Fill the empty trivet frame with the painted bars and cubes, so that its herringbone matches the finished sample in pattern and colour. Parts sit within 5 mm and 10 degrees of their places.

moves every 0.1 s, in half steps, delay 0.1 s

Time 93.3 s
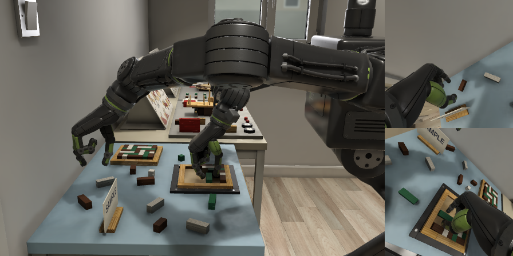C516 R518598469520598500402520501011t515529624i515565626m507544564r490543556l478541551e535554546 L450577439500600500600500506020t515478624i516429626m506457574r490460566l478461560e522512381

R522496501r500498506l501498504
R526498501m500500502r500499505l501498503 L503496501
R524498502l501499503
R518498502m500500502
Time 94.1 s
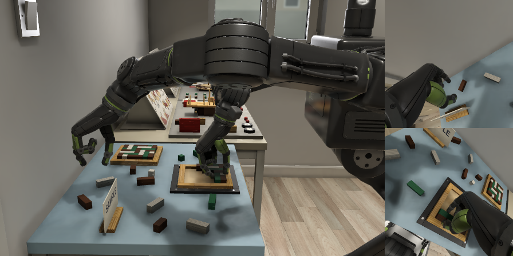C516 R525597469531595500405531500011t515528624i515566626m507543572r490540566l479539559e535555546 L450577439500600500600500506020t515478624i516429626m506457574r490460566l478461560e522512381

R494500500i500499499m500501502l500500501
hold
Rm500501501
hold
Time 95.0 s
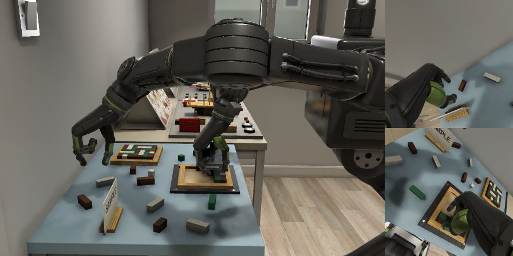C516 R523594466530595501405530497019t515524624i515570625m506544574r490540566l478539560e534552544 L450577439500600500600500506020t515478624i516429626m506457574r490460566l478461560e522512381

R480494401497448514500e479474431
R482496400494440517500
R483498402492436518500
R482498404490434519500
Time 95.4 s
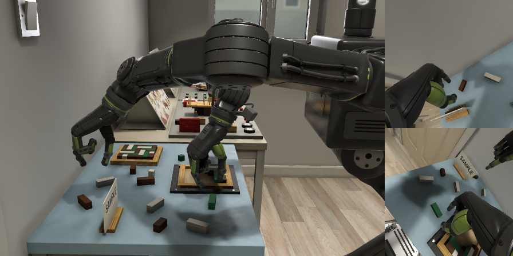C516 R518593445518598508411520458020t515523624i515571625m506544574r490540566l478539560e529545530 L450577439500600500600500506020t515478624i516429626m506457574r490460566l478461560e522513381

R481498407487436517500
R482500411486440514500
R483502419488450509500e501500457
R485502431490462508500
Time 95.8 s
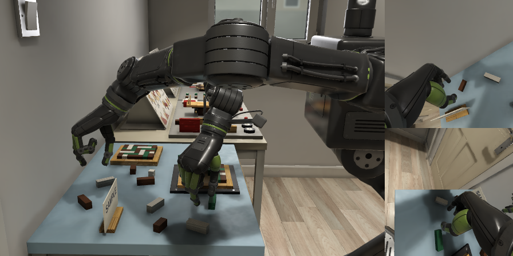C516 R513594424504600505438507422020t515523624i515571625m506544574r490540566l478539560e528546520 L450577439500600500600500506020t515478624i516429626m506457574r490460566l478461560e522512381

R488506445491472505500
R492510460492480503500
R497512480494490502500
R500514494
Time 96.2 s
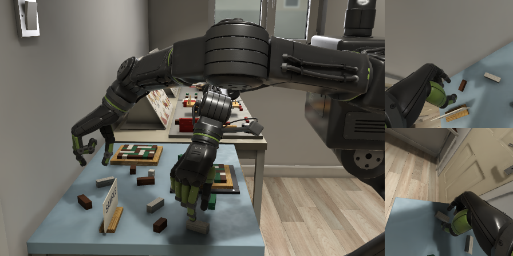C516 R511596413501600501454501411020t515523624i515571625m506544574r490540566l478539560e529546512 L450577439500600500600500506020t515478624i516429626m506457574r490460566l478461560e522512381

hold
hold
hold
R503508501t500505500i500496500
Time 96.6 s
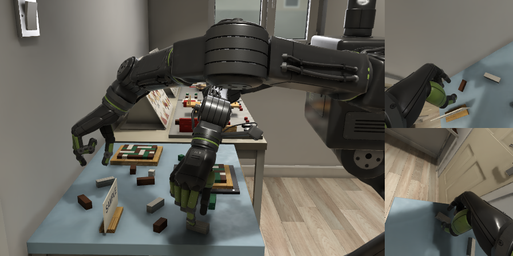C516 R510597413500600500454500411020t515523624i515571625m506544574r490540566l478539560e530548511 L450577439500600500600500506020t515478624i516429626m506457574r490460566l478461560e522512381

R503518503
R503518503t500505500
R501512502t500504500i500496500
Rt500504500
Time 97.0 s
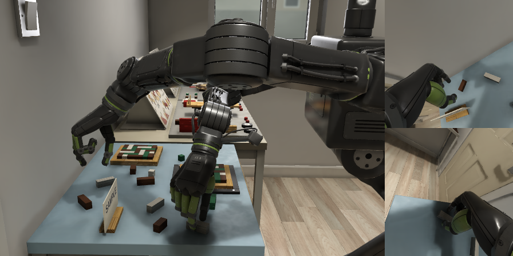C516 R511601413501600500454500411013t515528624i515568625m506544574r490540566l478539560e530550511 L450577439500600500600500506020t515478624i516429626m506457574r490460566l478461560e522512381

R503500501t500504500i500496500
Rt500504500i500496500
Rt500504500i500496500
Rt500504500i500496500
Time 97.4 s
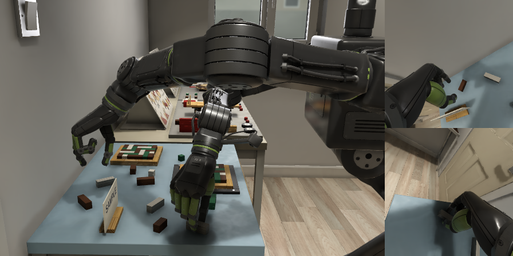C516 R511601413500600500454500411006t515532624i516563625m506544574r490540566l478539560e530550511 L450577439500600500600500506020t515478624i516429626m506457574r490460566l478461560e522512381

Rt499504500i500496500
Rt500502499i500498499
R501498502t501506498i501494498m500500498r500500498l500501498
R501494504t501510496i502490496m500500497r500500497l501500497 L501500502
R503478508500502500500t501511497l501501497 L495512504
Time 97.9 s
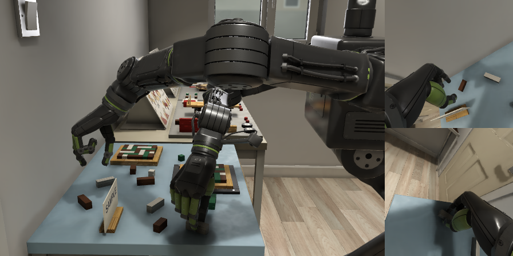C516 R511601413500600500454500411004t515534625i515562625m506544574r490540566l478539560e530550511 L450577439500600500600500506020t515478624i516429626m506457574r490460566l478461560e522512381

R504460518500506500500i502490497m500500497r500500497l501501497 L489528504500494500500
R505454549500520500500i501490497m500500497r500500497 L482542504500472500500
R509458582500538500500m500500497l500500498e491480567 L481548505500448500500
R510472603501550502500m500500497r500500497l500500498 L481546507500436500500
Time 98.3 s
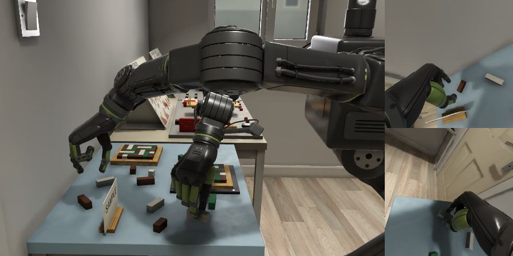C516 R511596415500600500450500413003t515535624i516561625m506544571r490540562l479540556e529547516 L448581439501600500599499510020t515478624i516429626m506457574r490460566l478461560e520516385

R512484608501556502500 L484542504498436501500
R514494608500562500500m500500497r500501497l500501498 L488538502498448501500
R514498606501564497500 L490532502499462503500
R511500605502562499500m500500497r500501498l500501498e512508555 L494524500501480502500
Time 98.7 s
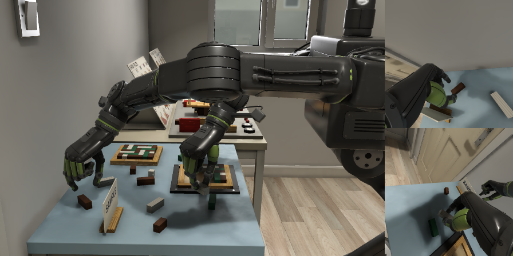C516 R513591440499600499418499443003t515535624i516561625m506544567r490540559l479540553e529547532 L443593440501600500583499556020t515478624i516429626m506457574r490460566l478461560e515522400

R510500603502558499500e512504551 L498516501500494500500
R513500593502550499500e515506546
R511500581502540499500m500501498r499501499e515508541
R509504565502528499500e514506533
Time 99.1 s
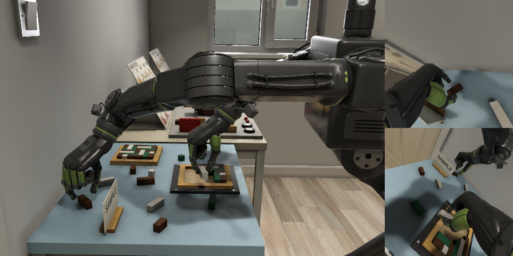C516 R514591459500600499403500478003t515535624i516561625m506544564r490541557l478541552e532549544 L442597440500600500578500563020t515478624i516429626m506457574r490460566l478461560e515525404

R505508549502518499500
R504512528502510499500
R504514511
R503510501
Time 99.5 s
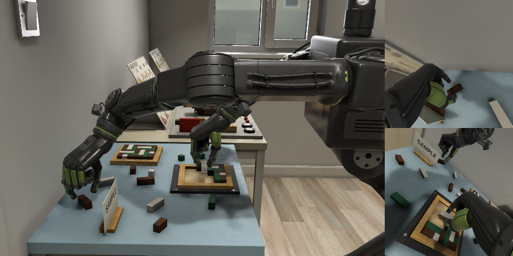C516 R515593472500600500400500497003t515535624i516561625m507545563r490542556l478541551e535551550 L442597440500600500578500563020t515478624i516429626m506457574r490460566l478461560e515525404

L502498499
hold
hold
R500508500 L502506499
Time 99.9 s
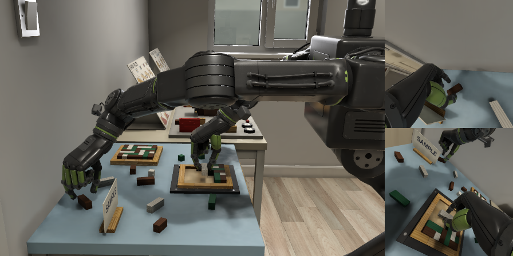C516 R516594473500600500400500497003t515535624i516561625m507545563r490542556l478541551e536551550 L442597440500600500578500563020t515478624i516429626m506457574r490460566l478461560e515525404

R499520498500502500500 L504514499
R500522500 L504516499
R503518501 L503512501
R501512504 L501508502
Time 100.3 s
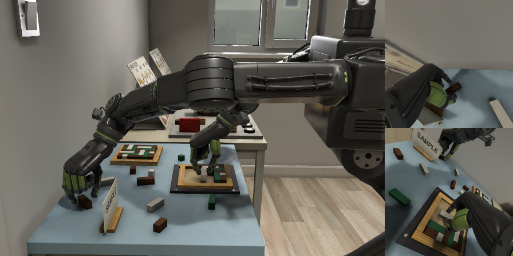C516 R515598472500600500400500498003t515535624i516561625m507545563r490542556l478541551e536553550 L442600440500600500578500563020t515478624i516429626m506457574r490460566l478461560e515527404

R501506504
L502500499
hold
hold
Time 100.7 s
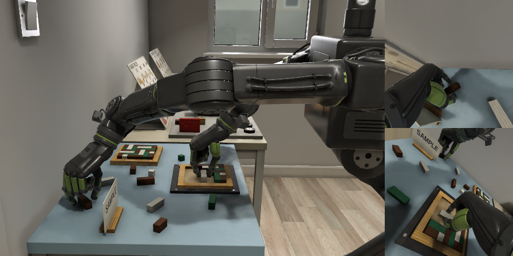C516 R515600473500600500400500498003t515535624i516561625m507545563r490542556l478541551e537554551 L442601440500600500578500563020t515478624i516429626m506457574r490460566l478461560e515528404

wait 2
Rt501508497i501493498r500501499 Lt500495500i500505500
R500498500t500503499i500498499r500501500
Rt500499500i500501500r500499500 L502496499500498500500t500495500i500505500
R500496500499500498500t500497500i500503500r500499500 Lt500496500i500505500
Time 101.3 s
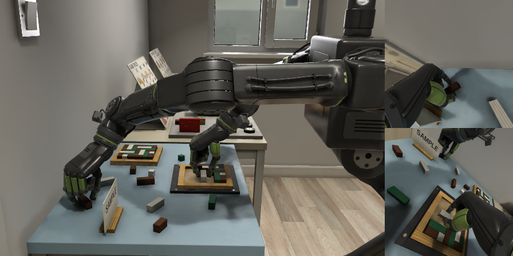C516 R515600473500600500400500498004t515535624i515561625m507545563r490542556l478541551e537554551 L442601440500600500578500563015t515474624i516432626m506457574r490460566l478461560e515528404

R496492501500502483500t500496500i500503500 Lt500497500i500505500
R494490500501504468500 Lt500497500i500506500
R493490498500504460500t500496500i499500500m500499503r500499502l500499501 Lt500496500i500506500
R497492499498502460500m500498507r500499506l501497503e493488492 Li500506500
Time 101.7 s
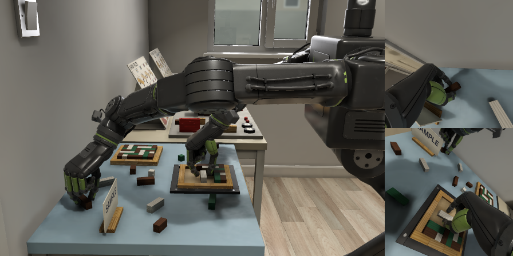C516 R515599473516599501401516500009t515531624i515565625m507545563r490541556l478541551e536553550 L442601440500600500577500564008t515470624i516439626m506457574r490460566l478461560e515528404

R508494499497500475500i500500501m500499508l501498505 Lt499496500i500506500
R517496500m500500505 Lt500498499i501504498
R522498502m500501504r500500502l500500502 Lt500493498i501508497m500500498r500499498l501500499
R523498504r500500502l500500502 Lt501489496i502511495m501500497r500500497l501500497
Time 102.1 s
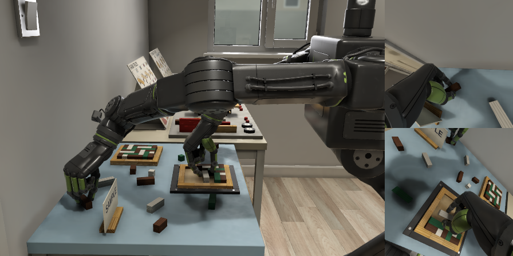C516 R517598473531595499405531500011t515528624i515565626m507544570r490540562l479539556e535552549 L442601440500600500577500563005t515469625i516442626m506457574r490460566l478461560e515528404

R520498503r500500502 Lt501488496
R516498503m500500502r500500502 Lt502488497m500500497r500500497l501500497
R510498503r500500502l500500502 Li502511497m500500497r500500497l501500498
R505498502 Lm500500497l501500498
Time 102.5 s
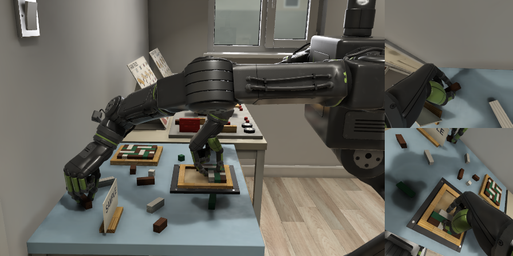C516 R520598473531595499405531500011t515528624i515565626m507544573r490540564l479539558e536553550 L442601440500600500577500563004t515468624i516442625m507456571r490460563l479461557e515528404

R501498502i500500499 Lm500500497r500500497l500500498
R496498500
R494498500i500499499 Lm500500497r500499497l500500498
hold
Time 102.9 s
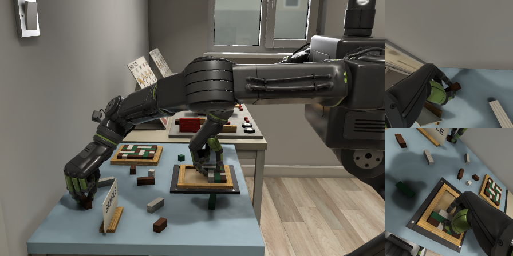C516 R520598473531595500405531500011t515528624i515565625m507544574r490540566l478539559e536553550 L442601440500600500577500563004t515468624i516442626m506456567r490460559l479461554e515528404

Lm500500497l500499498
hold
R503496501t500494500i500506500 L503494501m500499498r499499499
R501480504 L505478507
R499462515501498502500 L511462517500504500500m500499499r500499499l500499499
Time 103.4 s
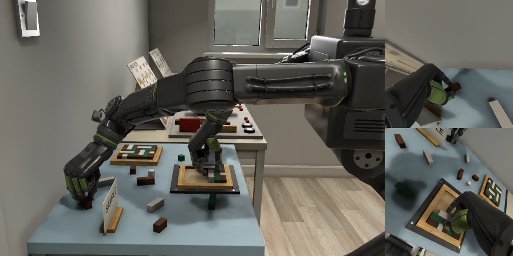C516 R519597473531595500405531500013t515527624i515566625m507544574r490540566l478539559e536553550 L442601440500600500577500563004t515468624i516442626m507456564r490459557l479460552e515528404

R496456546500490506500 L527456545498510501500
R493462579500482511500 L544462573500516500500
R490474600499476515500e555474603 L560470587500520500500r500498499l500499500
R489486604498472518500e573474612 L568480581500524500500
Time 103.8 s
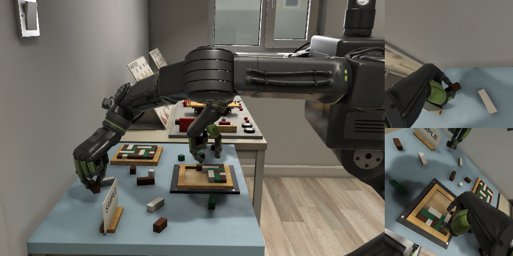C516 R518590480528596501404528495020t515523624i515571625m507544574r490540566l478539559e539548560 L446594446500600500580500559004t515468624i516442626m507455563r490458556l478459551e515522405

R491492602496470518500 L579488571500526500500
R490496600496470518500 L588492559500528500500e503476501
R490496600496472518500 L593494551500528500500
R491498597495474517500 L595498550502528499500
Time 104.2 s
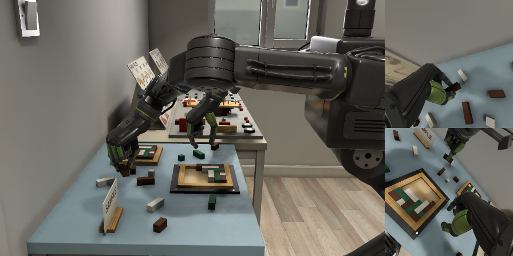C516 R515588505513599503405513472020t515523624i515571625m507544574r490540566l478539559e558543583 L464590465499600500591501541004t515468624i516442626m507455563r490457556l478458551e515518407

R491498586496478512500 L595500548501528497500
R492498576495482510500 L597500543499528498500
R492498560496486508500 L597498532500526500500
R494498547498490505500 L598498522502524499500
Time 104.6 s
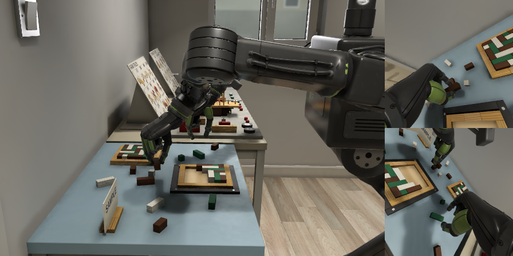C516 R512588522503600501410504458020t515523624i515571625m507544574r490540566l478539559e579539596 L482590474500600500597500524004t515468624i516442626m507455563r490457556l478458551e515515408

R497498531 L590498507502520499500
R499498520 L580500496500516500500
R499498509 L564504494499512498500
L549506495499508498500
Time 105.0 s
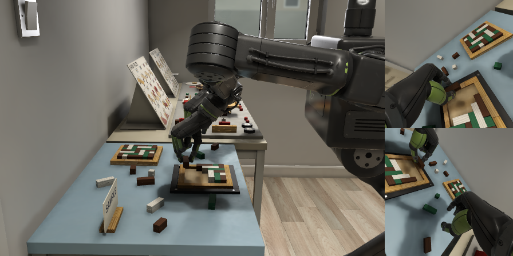C516 R511588532500600500412500452020t515523624i515571625m507544574r490540566l478539559e586537598 L504590478499600500600501506004t515468624i516442626m507455563r490457556l478458551e515513409

L531512497
L514514497
hold
L501502497
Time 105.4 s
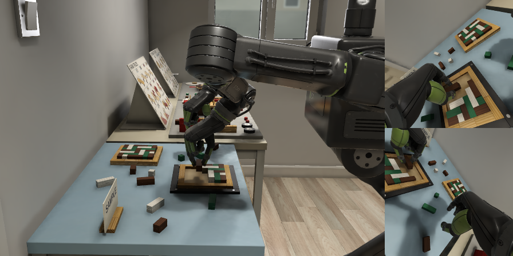C516 R510588533500600500412500452020t515523624i515571625m507544574r490540566l478539559e586537598 L511593477500600500600500502004t515468624i516442626m507455563r490457556l478458551e515515410

hold
hold
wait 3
R500498496 L500498496
hold
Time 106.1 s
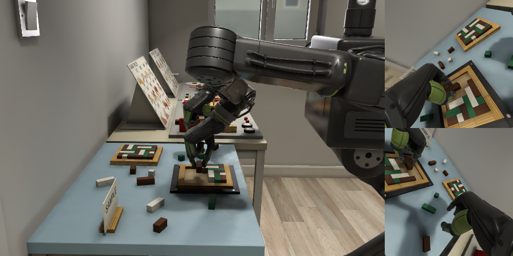C516 R510588533500600500412500452020t515523624i515571625m507544574r490540566l478539559e586537598 L511593477500600500600500502004t515468624i516442626m507455563r490457556l478458551e515515410

hold
hold
L499510498
L499522496t503489497
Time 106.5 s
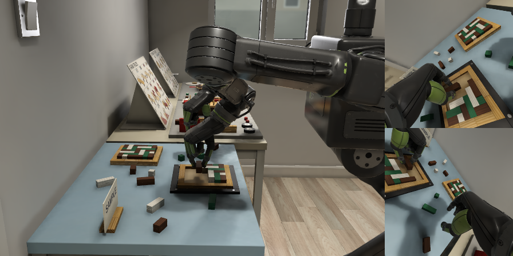C516 R510588532500600500412500452020t515523624i515571625m507544574r490540566l478539559e586537598 L511594477500600500600500502004t515468624i516442626m507455563r490457556l478458551e515515410

L501524497
L502518499
L503512501
L501506504
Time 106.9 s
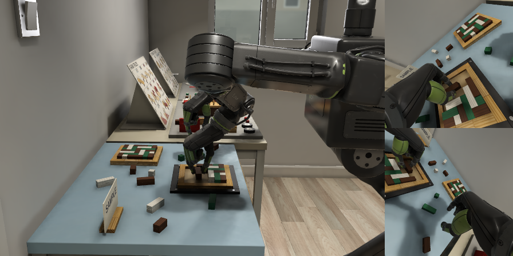C516 R510588532500600500412500452020t515523624i515571625m507544574r490540566l478539559e586537598 L510599477500600500600500503005t517468624i516442626m507455563r490457556l478458551e515518411

hold
hold
hold
Lt500494498i500506498
Lt501500500i500501500
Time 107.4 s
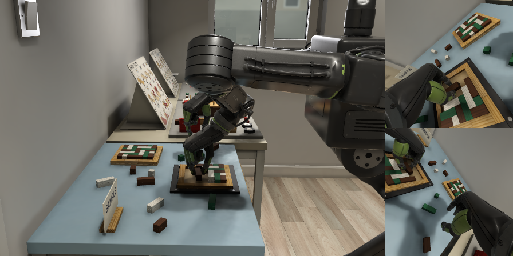C516 R510588532500600500412500452020t515523624i515571625m507544574r490540566l478539559e586537598 L510599478500600500600500502005t517468624i516442626m507455563r490457556l478458551e514519412

L499496498t500502500i500498500
L497496499499502498500t500504500i500496500
L497494497500506483500t499505500i499492499m500500502r500501502l500501501
L494492496501508468500t499504500m500499504r500504504l501502505
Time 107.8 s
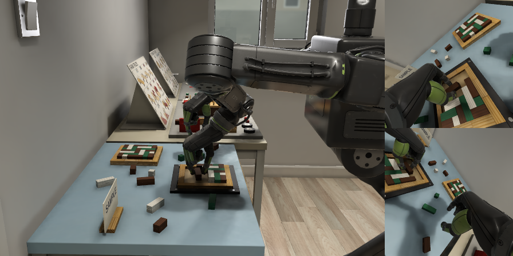C516 R510588532500600500412500452020t515523624i515571625m507544574r490540566l478539559e586537598 L510599478500600500600500502008t517471624i516440626m507455563r490457556l478458551e515519411

L492490496500506460500t498500500i499496500m500501504r500501505l500501503
L497490499501502461500t499498500m500502507r500501503l501501506
L511492500502500476500i500501500m500501506r499499504l501501504
L521496499m500499504
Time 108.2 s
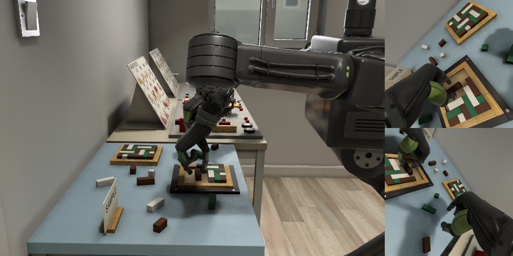C516 R510588532500600500412500452020t515523624i515571625m507544574r490540566l478539559e586537598 L510598477527596499596473498013t515473624i515433626m507456568r490459560l478460555e515518405

L525498499m500500502r500499503l500500502
L522498502m499500502r500500502l500500501
L518498504500500500500
L516498503m500500502r500501501
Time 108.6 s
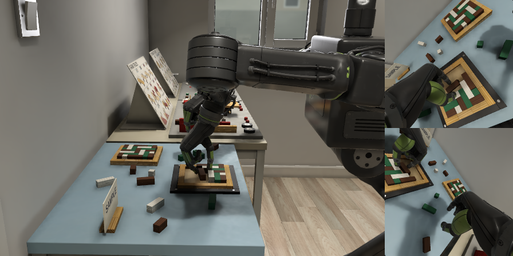C516 R510588532500600500412500452020t515523624i515571625m507544574r490540566l478539559e586537598 L514597478530595499595470498012t516472624i515434625m507456573r490458564l478460559e515518405

L511498500m500500501r500501501
L506498500
L499500498r500501501
L493500498r500500501
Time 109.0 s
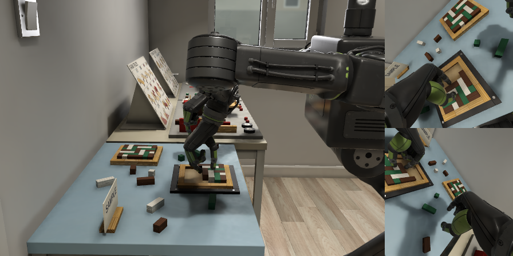C516 R510588532500600500412500452020t515523624i515571625m507544574r490540566l478539559e586537598 L516597478530595499595470498012t515472624i515434625m506456574r490460565l478461559e515518406

hold
hold
L501498497
hold
R502498495 L501494497t500506500i500494500
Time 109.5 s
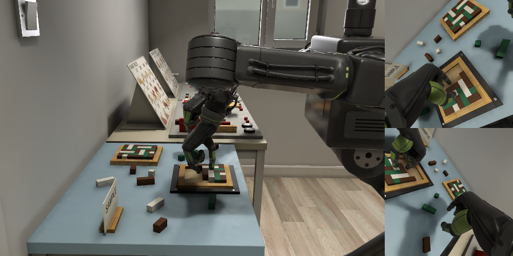C516 R510588532500600500412500452020t515523624i515571625m507544574r490540566l478539559e586537598 L515597478530595499595470498012t515472624i515434625m506456574r490460566l479461559e515518406

R504498475 L497478497t500518500i500482500
R507500449501502502500 L489462493t500521500i500479500
R509502420501510502500 L461454480500502506500
R511504398500516500500e418530462 L431456470500504513500
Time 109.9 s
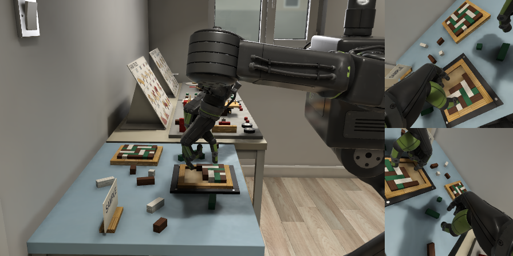C516 R511588525500600500411500454020t515523624i515571625m507544574r490540566l478539559e582539597 L513592478530595499595470498038t515489625i515416626m506456574r490460566l479461559e515516404

R512506387500518500500e404536448 L414462464501504515500
R509504386500522500500e395540430 L411470460502504516500
R512504387500524500500 L411472462501506519500
R512504387500526500500 L411474462501506521500
